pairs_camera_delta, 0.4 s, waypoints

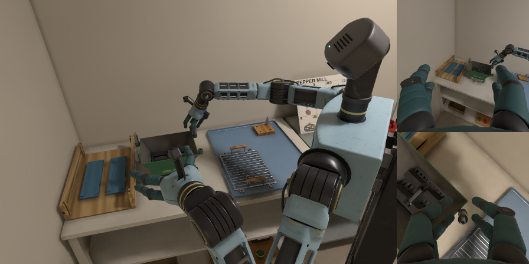R -30 -30 1333, -29 65 70, 56 -48 68, 33, tips 19 -25 131, 19 24 131, -19 25 131, -19 -24 131. L -77 82 633, -48 -26 84, 85 -38 37, 112, tips 19 66 131, 19 -66 131, -19 -66 131, -19 66 131. Base. Camera 897, -6 -84 -54

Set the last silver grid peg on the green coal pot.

R: position x=+0 y=-5 z=-3 grip=+7 thumb thumb_x=+0 thumb_y=-3 thumb_z=+0 index index_x=+0 index_y=+5 index_z=+0 middle middle_x=+0 middle_y=+4 middle_z=+0 ring ring_x=+0 ring_y=-4 ring_z=+0 | L: position x=+0 y=+0 z=+0 rotation rx=-0.1 ry=+0.0 rz=+0.0 | base forward=+0 left=+0 turn_left=+0.0
